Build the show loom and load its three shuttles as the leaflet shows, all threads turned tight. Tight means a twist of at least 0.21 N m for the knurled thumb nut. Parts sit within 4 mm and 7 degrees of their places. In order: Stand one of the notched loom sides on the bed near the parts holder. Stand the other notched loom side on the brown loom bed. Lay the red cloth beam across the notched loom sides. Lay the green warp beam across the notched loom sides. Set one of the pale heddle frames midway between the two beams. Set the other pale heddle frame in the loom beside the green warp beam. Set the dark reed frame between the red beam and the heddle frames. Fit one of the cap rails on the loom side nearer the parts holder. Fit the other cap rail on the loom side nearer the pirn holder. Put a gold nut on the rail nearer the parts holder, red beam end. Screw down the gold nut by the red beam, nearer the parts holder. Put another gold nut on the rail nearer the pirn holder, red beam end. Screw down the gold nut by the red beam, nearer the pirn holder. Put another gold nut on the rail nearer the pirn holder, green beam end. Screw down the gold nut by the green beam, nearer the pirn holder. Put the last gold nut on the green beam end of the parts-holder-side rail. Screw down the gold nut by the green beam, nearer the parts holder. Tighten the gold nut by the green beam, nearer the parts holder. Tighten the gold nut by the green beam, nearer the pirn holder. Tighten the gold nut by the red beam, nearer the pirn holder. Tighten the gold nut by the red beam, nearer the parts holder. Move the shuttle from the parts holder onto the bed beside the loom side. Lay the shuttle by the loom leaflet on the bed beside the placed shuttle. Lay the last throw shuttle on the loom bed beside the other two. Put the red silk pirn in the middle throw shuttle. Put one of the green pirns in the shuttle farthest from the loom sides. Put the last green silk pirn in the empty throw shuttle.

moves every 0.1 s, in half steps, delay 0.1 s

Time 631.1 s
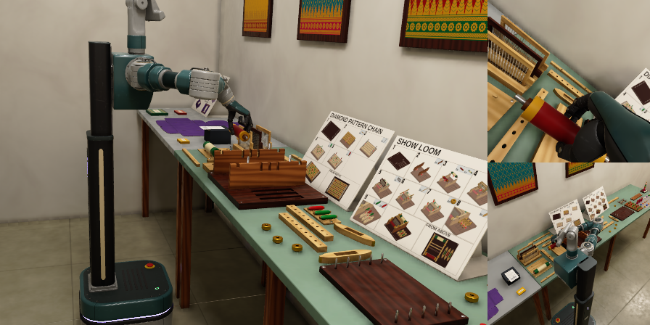C515 R499601762500600500594500533034t515522624i523571625m506571625r490542557l478542551e465545671

R495476389
R491474388
R486474388e368514446
R483476390e367522460
R481476391e374524470
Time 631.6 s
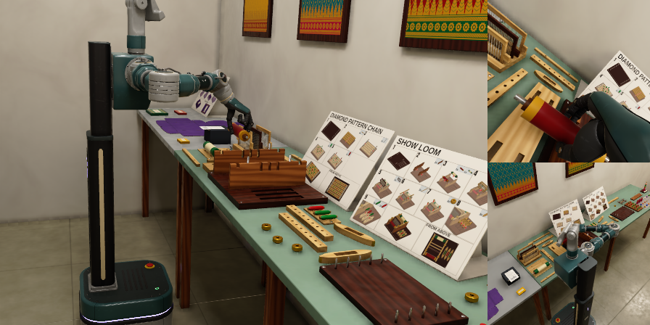C515 R498595733500600500594500533034t515522624i523571625m506571625r490542557l478542551e433546652

R479476391e378522481
R478480390e390520493
R480490393e399516498
R481512406e417512504
R484536424e435514506
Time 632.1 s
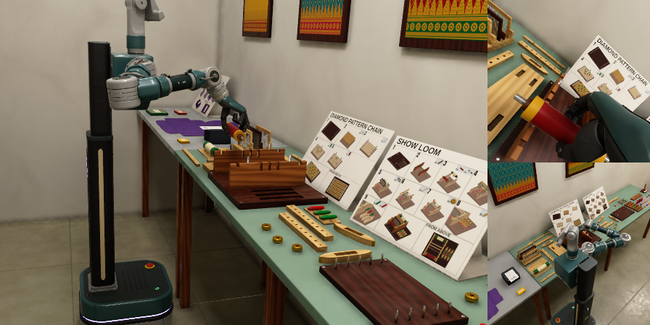C515 R493590704501600500594499533034t515522624i523571625m506571625r490542557l478542551e404552648

R491556449
R495566474
R497558493
R498536501
R499516503
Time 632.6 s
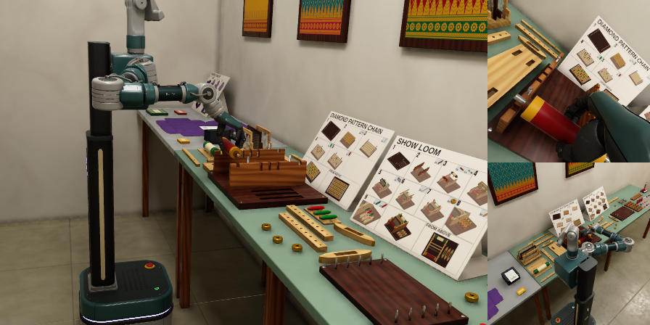C515 R491603692500600500594500533034t515522624i523571625m506571625r490542557l478542551e394553649

hold
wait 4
R500496504
hold
hold
hold
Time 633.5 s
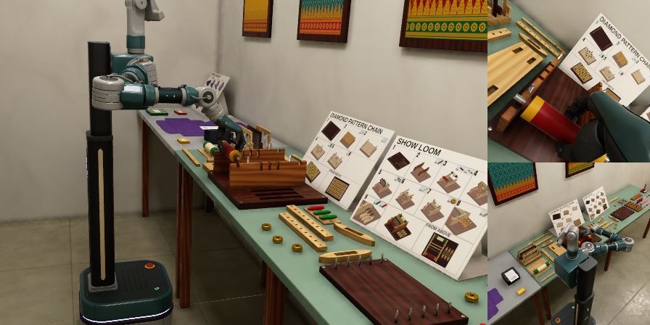C515 R491605692500600500594500533034t515522624i523571625m506571625r490542557l478542551e394553649

hold
R498502501
R498504501497498499500t500516497r500501499
R499506503
R499506503497498499500
R499508503
R499508503498500501500
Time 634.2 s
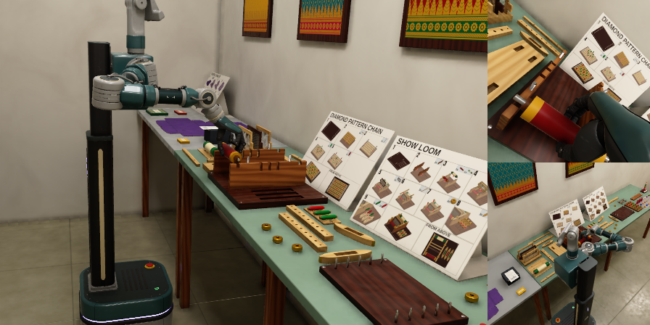C515 R491607692501600498594500534034t515521624i523571625m506571625r490543556l478542551e394553648

R499510503
R499510503
R498510501e498508501
R498508501
R499508503
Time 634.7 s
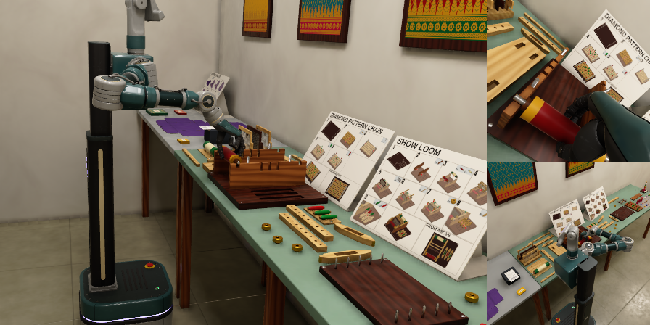C515 R491610692501600498594500534034t515521624i523571625m506571625r490543556l478542551e394553648

R499510503
R499510503
R499510503
R499508503
R499506503
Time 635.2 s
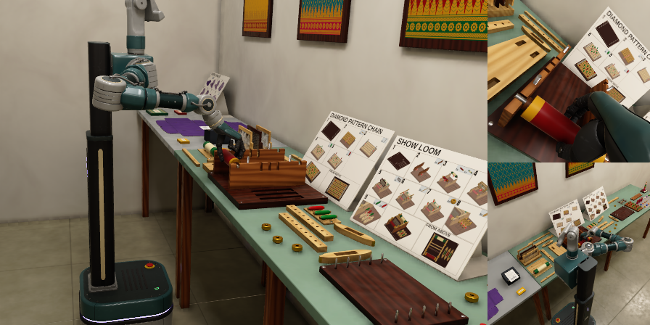C515 R491612692501600498594500534034t515521624i523571625m506571625r490543556l478542551e395553648

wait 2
R498502501t500510498i500496499m500494498
Rt500502500i500499500m500499500
Rt500499500i500501500m500501500
Rt500498500i500501500m500501500
Rt500498500i500502500m500502500
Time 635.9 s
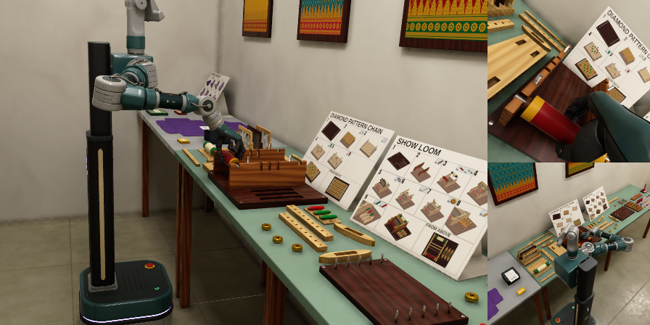C515 R491613692501600498594500534037t515520625i524572625m506572625r490543556l478542551e395553648

Rt500498500i500503500m500502500
Rt500494500i500507500m500507500r500499502l500499502
Rr500499504
Rr500497505l501498505
Rr500499506l500499504
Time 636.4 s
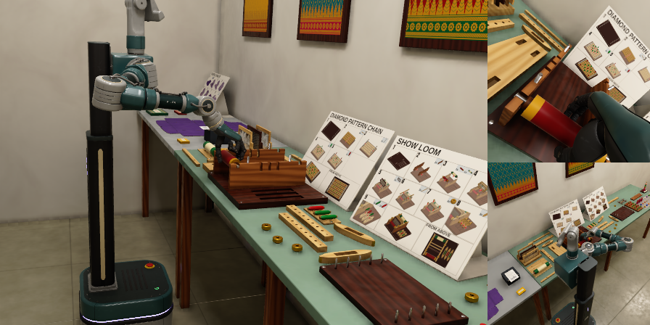C515 R491613692501600498594500534050t515514624i524579625m507579625r490542559l478541553e395553648

Rr500500504l500500503
R501498502r500501503l500500502
R501492502r500500502
R499478503t500501500r500500502l500500501
R499458503l500500501
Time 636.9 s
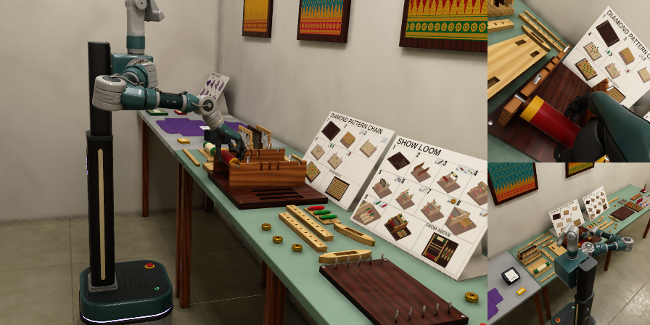C515 R491612692501600498594500534051t515513624i524579625m507579625r490541565l478540558e395553648

R499434503r500500501e494504501
R500416504e496506500
R499406507l501499501e506502499
R499404513e516498497
R500406524e529500496
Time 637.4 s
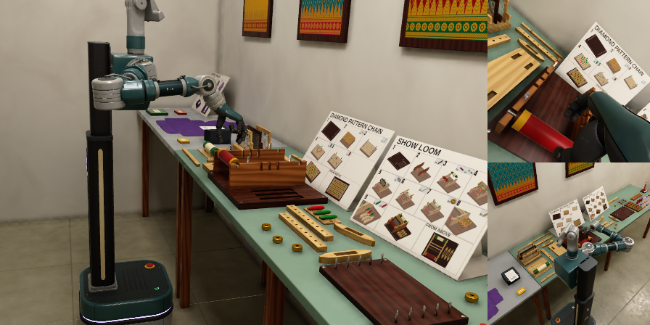C515 R491593692501600498594500534051t515514624i524579625m507579625r490541566l478539559e394553648

R502408539e544498496
R503420557
R505432576
R506452593
R504470605503500501500
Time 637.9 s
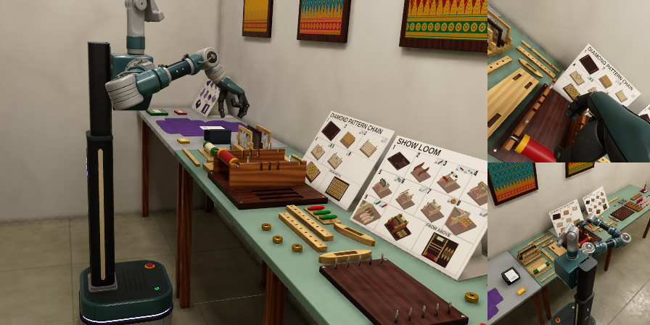C515 R492573706501600498594500534051t515514624i524580625m507580625r490541566l479539559e407551647

R505488611
R504502614
R502510615
R497512615
R491512615
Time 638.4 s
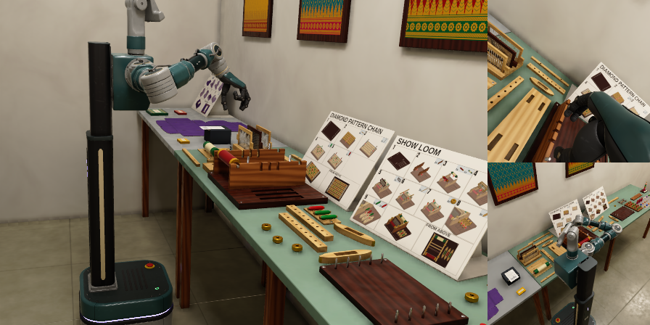C515 R493572734500600499594500534051t515514624i524580625m507580625r490541566l479539559e433545652

R487512615e609476560
R482514615e607474571
R477512613e604476583
R468514612e600484594
R465514609503502501500e589480605
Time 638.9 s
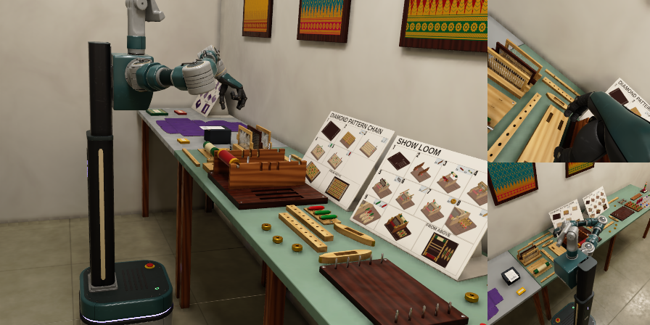C515 R489575763500600499594500534051t515514624i524580625m507580625r490541566l479539559e463539670

R460514609
R457514606
R453518603
R454524599
R454536590e536504617
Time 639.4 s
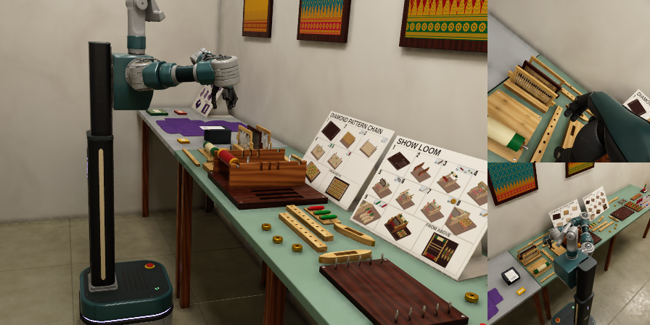C515 R479579790500600500594500533051t515514624i524580625m507580625r490541566l479539559e484535701

R460548578
R466558567
R474566555
R479572542
R482576530
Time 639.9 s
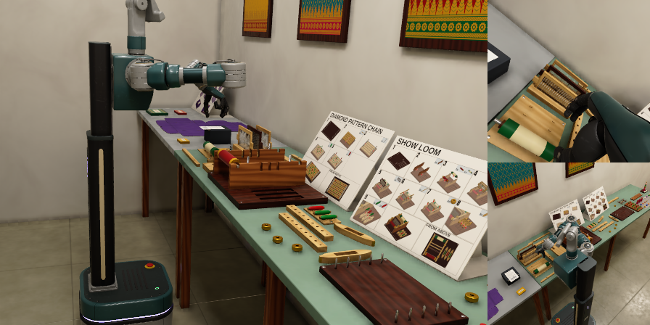C515 R471594807500600500594501533051t515514624i524580625m507580625r490541566l479539559e491540727

R489576520
R492576512e501540513
R494572507e499538507
R496566502e497534503
R498552501
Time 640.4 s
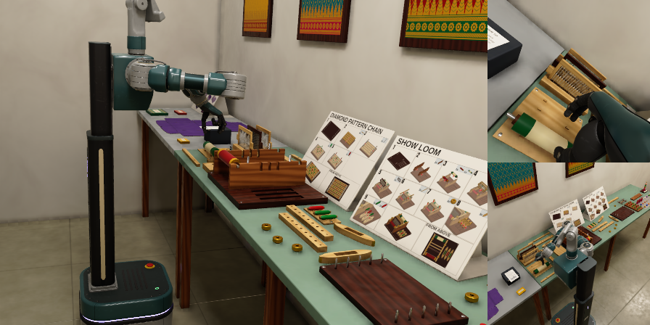C515 R469613811499600500594501533051t515514624i524580625m507580625r490541566l479539559e491552734

R498536501
R498516501
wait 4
R496500502
hold
hold
hold
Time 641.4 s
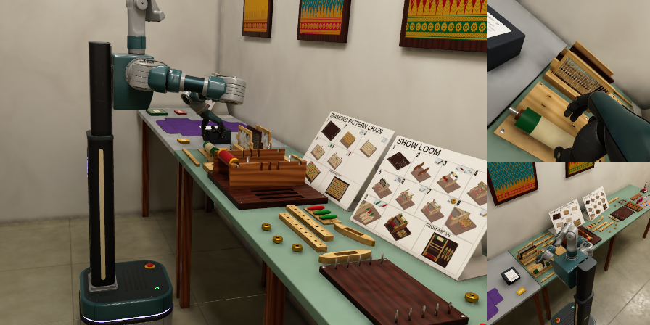C515 R469619811499600500594500533051t515514624i524580625m507580625r490541566l479539559e491556735

R497514499
R497530499
R497544499
R498546501
R498542501e495520504
R498534501e497514503
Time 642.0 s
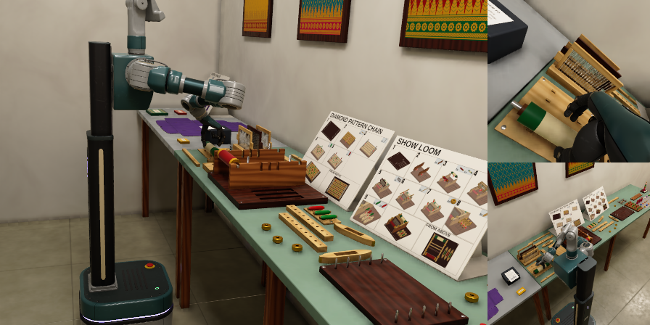C515 R469627811499600500594501533051t515514624i524580625m507580625r490541566l479539559e490561734

R496520502
R498508501
hold
R498500501
Rt500503500i500498501m500497500
Rt500505500i500495501m500495500
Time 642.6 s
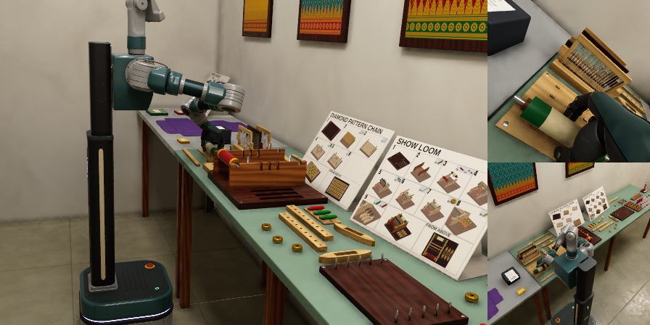C515 R469632811499600500594501533051t515514624i524580625m507580625r490541566l479539559e489563735

Ri500495500m500495500
Rt500505500i500494500m500495500
Rt500504500i500494500m500495500
Rt500504500i500494500m500495500
Rt500501500i500498500m500499500
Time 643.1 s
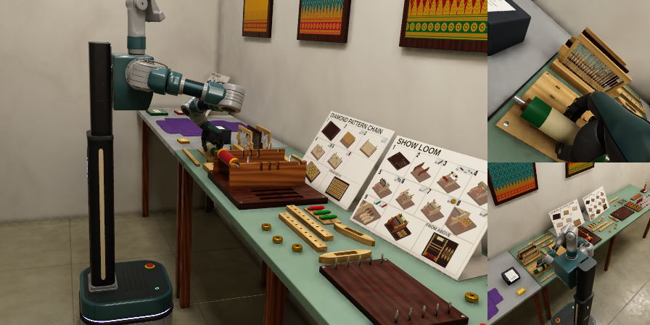C515 R468632811499600500594501533038t515520625i524572626m507573626r490541566l479539559e489564735

Rt501507499i500497499m500498499r500500499
Rt501513497i499494498m500495498r500500497l500500497
Rt501517496i499492498m499493497l501500497
R498496501r500500497
R498482501t501516497i499491499m500492498r500500497l501501498
R499466498i499491498m500492498l500500498
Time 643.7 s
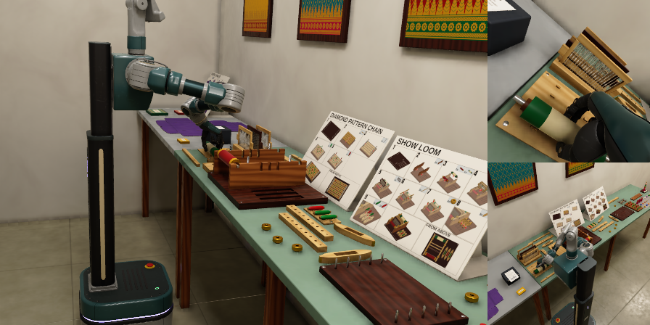C515 R468632811499600500594501533035t515522624i524571625m506571625r490540563l479539557e489564735

R511448484r500500497l500500498
R525440467r500500497l500500498e505454447
R543442444e501446417
R554454429t502517496r500501497l500501498e492450392
R561460419e480460378
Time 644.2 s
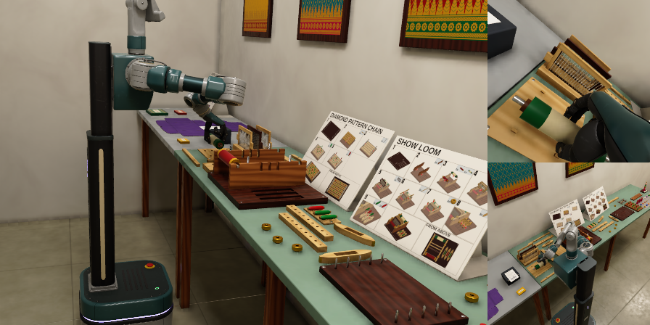C515 R474620804500600500594500533034t515521624i524570625m506570625r490540559l479540553e490555725

R563462418e470460376
R563462418r499501499l500501499e461466380
R561462419e450468384
R561460419e443474394
R562462421t501516496r500501499e439482400
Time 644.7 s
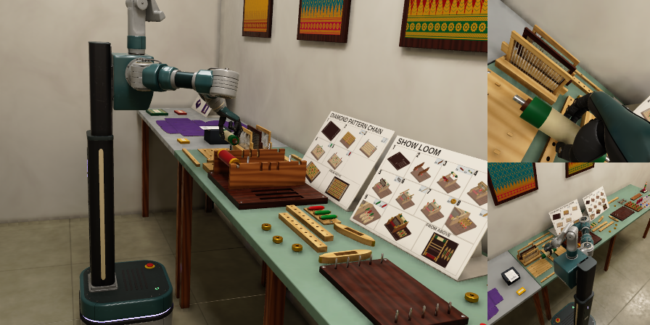C515 R490610783499600500594501533034t515521624i524570625m506570625r490542556l478541551e482545694

R563462420e436486408
R563460418e434486418
R561462419e436492428
R561462419e439498439
R563460418e443496449
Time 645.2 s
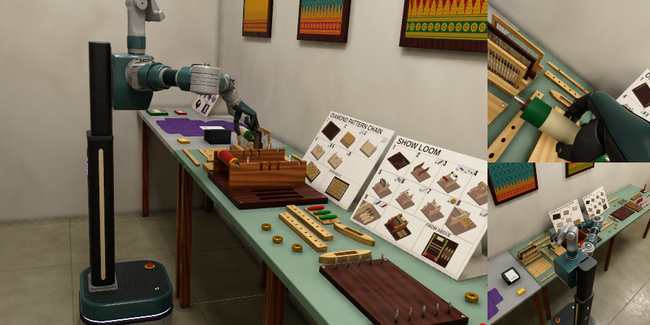C515 R507601762499600500594501533034t515521624i524570625m506570625r490543556l478541551e466542672

R561462419
R561460419
R562460421
R563460418
R561460419499500498500
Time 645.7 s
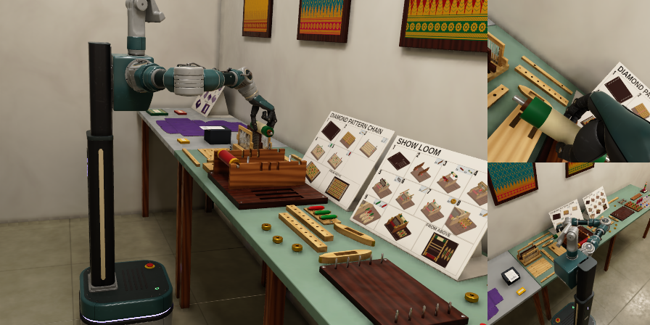C515 R523592741499600500594501533034t515521624i524570625m506570625r490543556l478541551e455542663

R561466419
R560476422
R557496425e497496499
R551518432
R539542448
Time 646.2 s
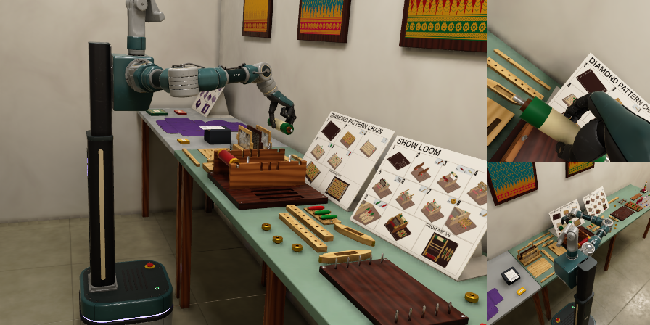C515 R540585720500600500594500533034t515521624i524570625m506570625r490543556l478541551e451542661

R524562465
R512568482
R505566491
R499554498
R498538501
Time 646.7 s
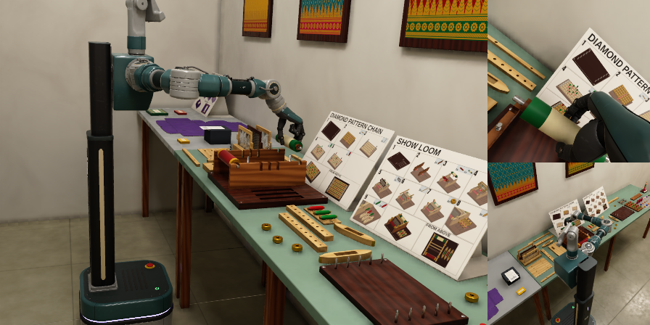C515 R546600711500600500594500533034t515521624i524570625m506570625r490543556l478541551e452544661

R496518502
hold
R496498502
hold
hold
R499502503
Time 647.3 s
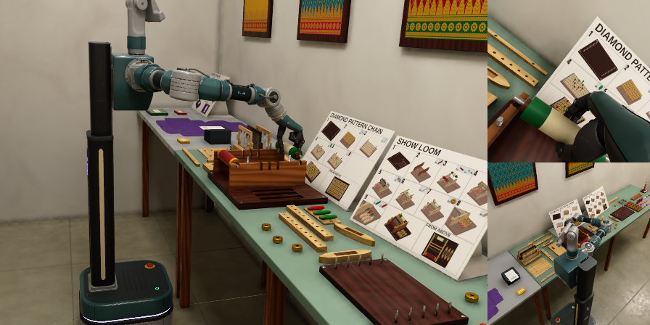C515 R547606711500600500594500533034t515521624i524570625m506570625r490543556l478541551e453545661

R499506503
R499508503
R496506502
R496506502
R496508502
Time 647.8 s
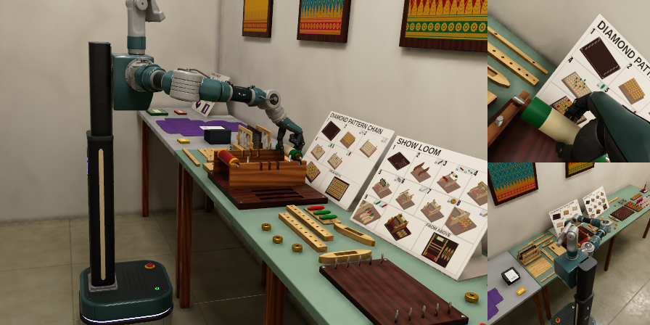C515 R547608711500600500594500533034t515521624i524570625m506570625r490543556l478541551e453545662

R498508501
R496508502
R497508503
R497508503
R498508501
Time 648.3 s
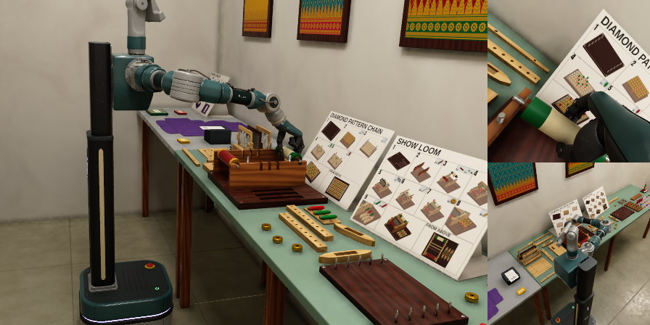C515 R547611711500600500594500533034t515521624i524570625m506570625r490543556l478541551e453546662

R498506501
R496506502
R496506502
hold
hold
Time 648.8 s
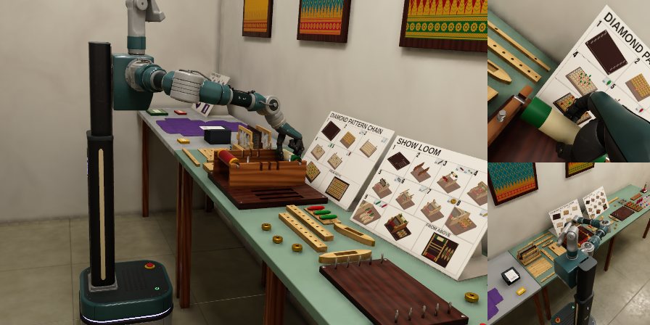C515 R547613711500600500594500533034t515521624i524570625m506570625r490543556l478541551e454546662

hold
Rt500508499i500496499m500496499
Rt500499500i500499500m500499500
Ri500501500m500501500
Rt500499500i500502500m500502500
Rt500499500i500502500m500502500
Rt500498500i500503500m500503500
Rt500495500i500505500m500505500r500500503l500499502
Rt500497500i500505500r500499504l501498505
Rm500503500r500498507l500499504
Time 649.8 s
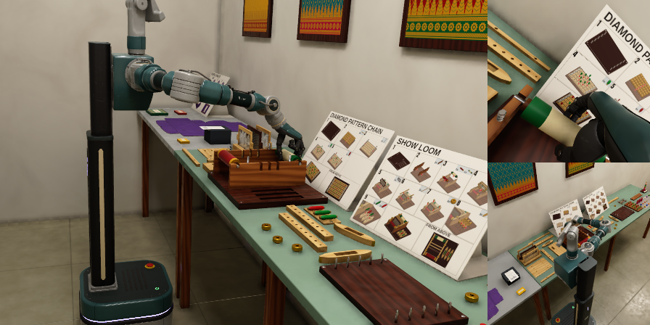C515 R547613711500600500594500533045t515516624i524576625m507576625r490542557l478541552e454546662

hold
Rr500500503l500500502
Rr500500502
R497488503r500500502
R497472503r500500502l500500502
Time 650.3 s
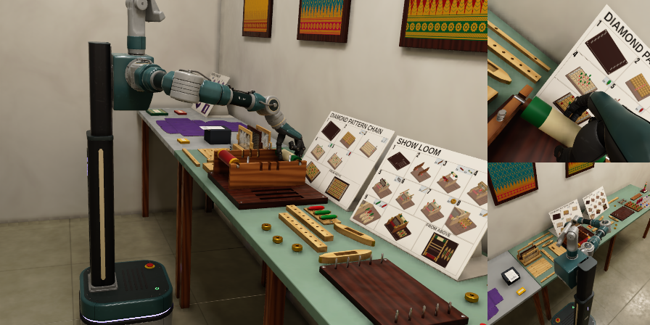C515 R547613711500600500594500533048t515515624i524578625m507578625r490541564l478540557e454546662

R496452506r500500502
R495436513e498486501
R492436536l501500501e507482506
R487452571e519484514
R482476599e532488523
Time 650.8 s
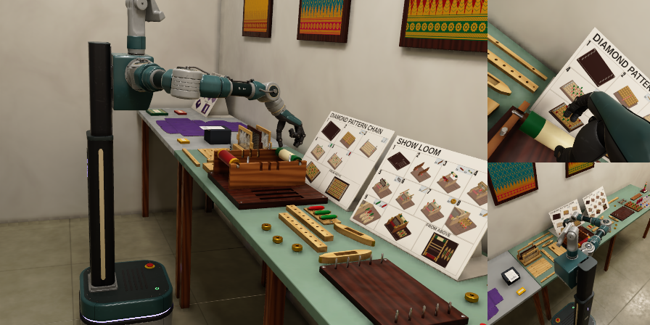C515 R546600716500600500594500533048t515515624i524578625m507578625r490541566l478540559e453544662

R481490613l500499501e543488534
R479498616
R479500616
R479498618
R479500618
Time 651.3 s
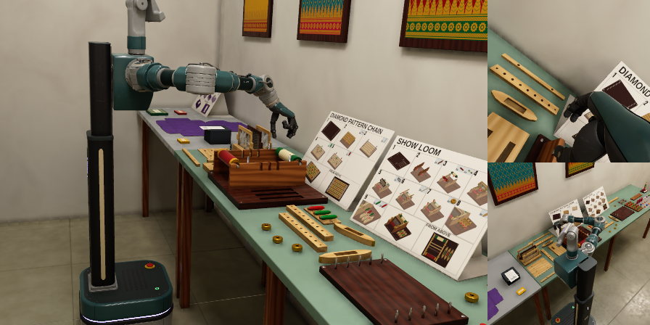C515 R541598745500600500594500533048t515515624i524578625m507578625r490541566l478539560e464541671

R479500618e555488566
R479500618e552486569
R479498618e551488576
R479500616e549496581
R479498616e545496587
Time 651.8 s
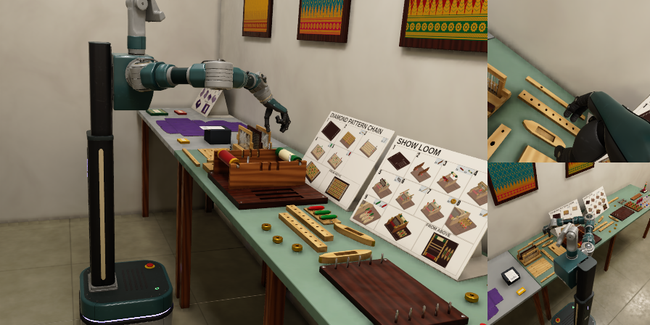C515 R537598775500600500594500533048t515515624i524578625m507578625r490541566l478539560e478538688

R479500616e540496592
R479500618e534500594
R479498618e530502598
R479500616e523500603
R479500616e517498608
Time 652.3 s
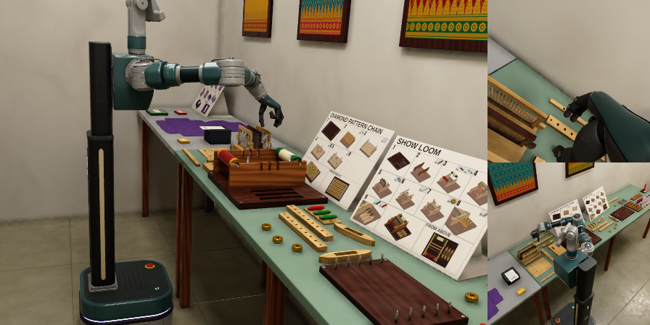C515 R532599805500600500594500533048t515515624i524578625m507578625r490541566l478539560e488537713

R479500612
R481498606
R484506583
R488514553
R493514525
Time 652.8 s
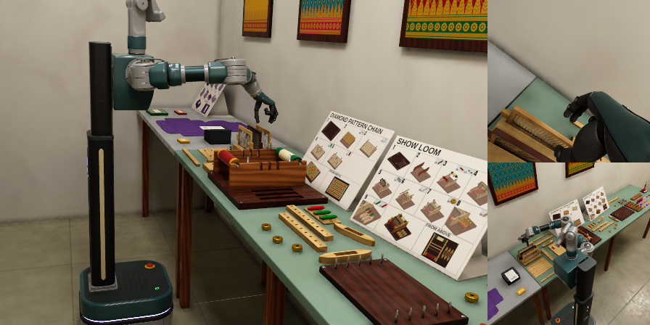C515 R528600830500600499594501533048t515515624i524578625m507578625r490541566l478539560e491538738

R497508508
hold
hold
hold
R496502502t500506500i500494500m500494500
R498506501t500511500i500489500m500488500
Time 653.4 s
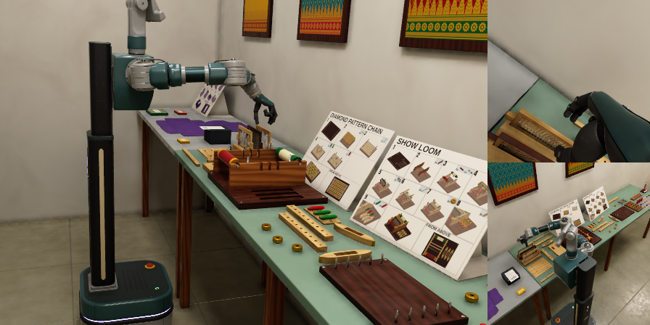C515 R527601832500600500594500533048t515515624i524578625m507578625r490541566l478539560e490540741

R497508499t500512500i500488500m500488500
R497508499t500510500i500494500m500494500
R496506502t500503500i500494500m500495500
R496506502t500503500
R496510502t501502499i500497499m500497499r500500499l501500499
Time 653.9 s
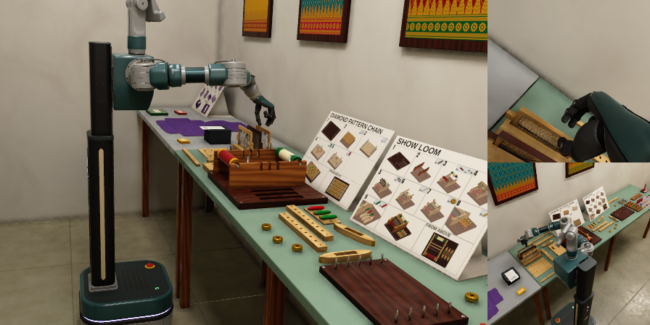C515 R527603831500600500594500533022t515529624i524566626m507565626r490541566l478539560e491541741

R498516501t500501500i500499500m500499500r500499500e500504504
R498524501t500502499i500498499m500498499
R496526502t501508498i499496499m500496498r500500498l500501498
R496520500t500501500i500499500m500499500r500501500l500501500
R498506501t500504500i500498500m500498500r500501499l500500499
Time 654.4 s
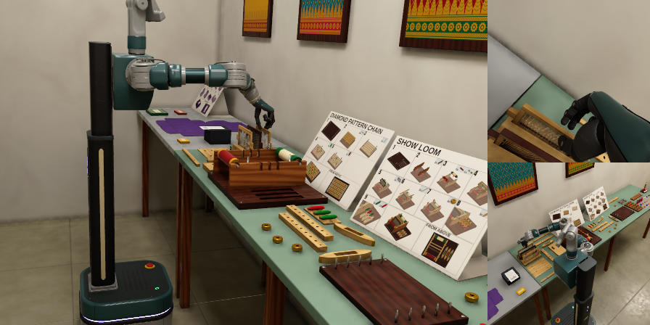C515 R527608832500600500594500533013t515533623i524561625m506561624r490540566l479539559e491543742

Rt499496502i500503501m500503502r500500501l500500501
Rm500502501
Rt500500501i500499501m500498501l500500501
Rt500506500i500495500m500494500
Ri500494500
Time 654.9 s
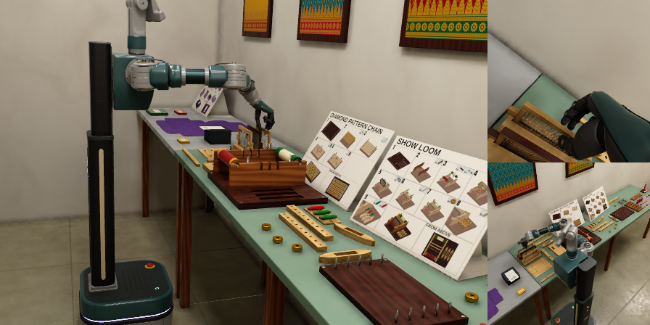C515 R527609832500600500594500533013t515533625i524561626m507560626r490540566l479539559e491543742

Rt500506500i500494500m500494500
Rt500501500i500494500m500499500
Rt500504499i500498499m500498499
Rt501509497i499498498m499497498r500500498l500500499
Rt501513495i499497497m499495497r500500497l501500497
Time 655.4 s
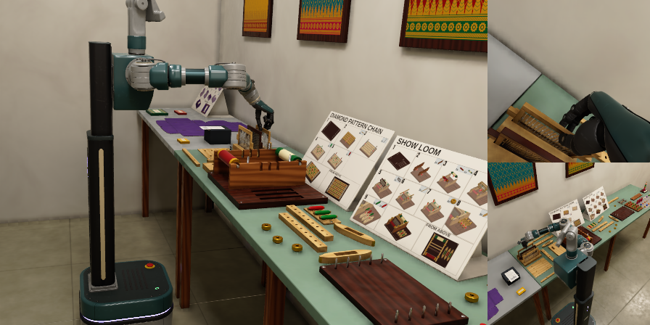C515 R527609832500600500594500533005t515536625i524556626m507556626r490540566l478539559e491543742

R496496502t501512496i499495498
R496482502i499494498m500494497r500500497l501501497
R498462501r500500497
R499436498l500500498
R498418494r500500497l500500498e497458488
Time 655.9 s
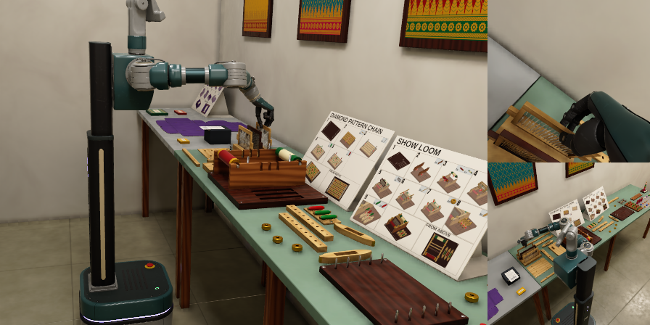C515 R527604832500600500594500533004t515537624i524556625m507556625r490540561l479540555e491542741

R494406487e496450486
R494404476r500501497l500501498e495452474
R493408459e495458459
R495416443e493460444
R493432424501502502500r499501498l500501499e491470425
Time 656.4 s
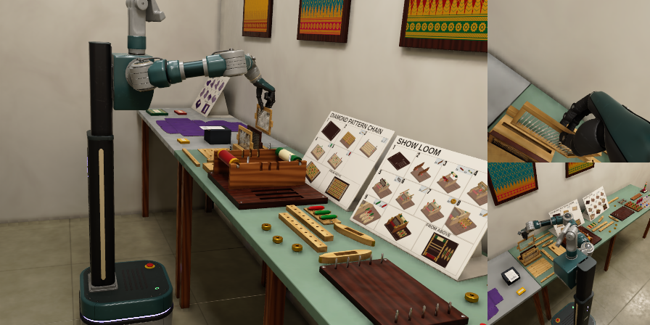C515 R527581825500600500594500533004t515537624i524556625m507556625r490541558l479541552e490530735

R491446410e488478413
R488466398e484490402
R490478393r500502499l500500499e479500396
R489490389e473510394
R491492388e466508397
